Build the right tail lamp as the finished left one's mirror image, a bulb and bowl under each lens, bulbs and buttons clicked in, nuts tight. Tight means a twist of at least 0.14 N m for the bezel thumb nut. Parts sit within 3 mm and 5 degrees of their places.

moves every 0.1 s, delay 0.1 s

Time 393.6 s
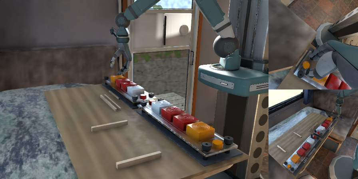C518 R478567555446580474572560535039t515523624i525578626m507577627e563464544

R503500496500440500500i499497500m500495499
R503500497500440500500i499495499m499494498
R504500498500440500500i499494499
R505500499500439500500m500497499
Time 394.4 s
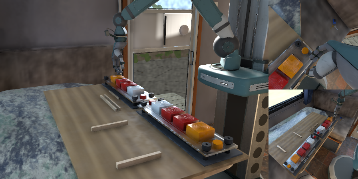C518 R485567553533580450456560567032t515523624i524571625m507570625e561466547

R503500504500439500500
R502500504500440500500
R501500504500440500500
R500500505500440500500
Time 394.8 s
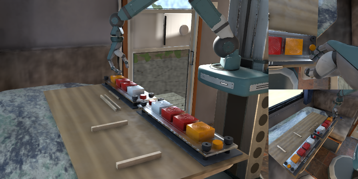C518 R487568556560580492421560510032t515523624i524571625m507570625e558468547

R499500505500440500500
R499500504500440500500
R497500504500439500500
R496500504500439500500
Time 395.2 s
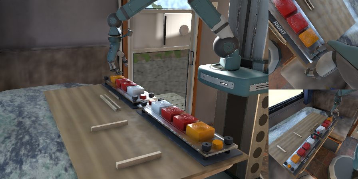C518 R486568560545580540440560447032t515523624i524571625m507570625e556469546

R496500503500440500500
R496500501500440500500
R495500500500440500500
R495500499500440500500
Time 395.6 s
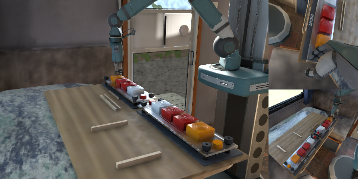C518 R483568562499580560501560420032t515523624i524571625m507570625e557468544

R496500498500440499500
R496500498500440500500
R496500497500440500500
R497500496500444500500
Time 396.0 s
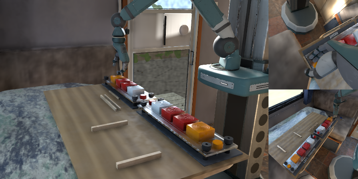C518 R479568560454580539561560449032t515523624i524571625m507570625e560466543

R498500497500463500500
hold
hold
hold
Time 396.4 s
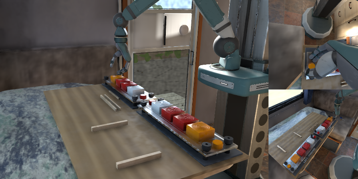C518 R478568558442580516577560479032t515523624i524571625m507570625e562465543

R500505500
R500510501500504500500
R501509502500524500500
R501505504500546500500
R501504505500558500500m500503501
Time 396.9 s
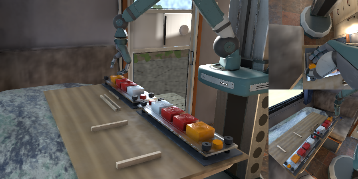C518 R478569559444580523574560469030t515523624i523568625m506568624e561465543

R502504505500560500500i501503501
R504504504500561500500m500504501
R504504503500561501500i501504501
R505504502500561501500m500505502
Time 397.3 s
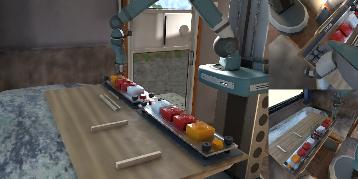C518 R481569561480580556528560425030t516523624i523568625m506568624e557468544

R505504501500562500500i501505501
R505504500500562500500m500505502
R505504499500561500500i501506501
R505504498500561500500m500506502
